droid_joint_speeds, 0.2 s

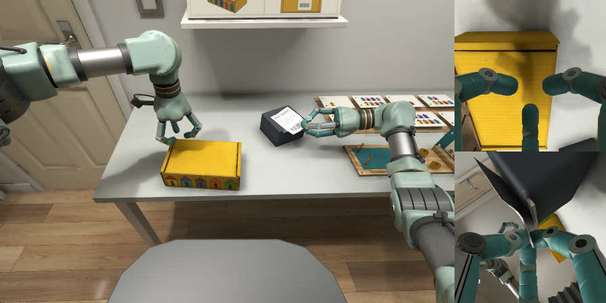R joints 49 30 -8 52 137 -115 -160, 620 -247 93, 20 93 -31, -88 3 -47, 0, tips 0 -8 142, 5 3 142, -6 0 141. L joints 100 28 -100 89 129 -102 -63, 549 139 112, 2 0 -100, 90 43 2, 28, tips 0 22 132, 19 -11 132, -19 -11 132. Torso joints 275. Base. Head 0 47. Camera 106 -1 530, 68 0 -74, 0 -100 0

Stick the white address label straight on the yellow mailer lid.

[0.08, 0.02, 0.13, 0.38, 0.03, -0.10, 0.54, 0.86, 0.000, -0.021, 0.017, 0.026, 0.012, 0.036, -0.024, 0.015, 0.034, 0.00, 0.00, 0.00, 0.01, 0.00, 0.00, 0.00, 0.80, 0.000, 0.000, 0.000, 0.000, 0.000, 0.000, 0.000, 0.000, 0.000, -0.002, 0.000, 0.000, 0.00, 0.00, 0.00]
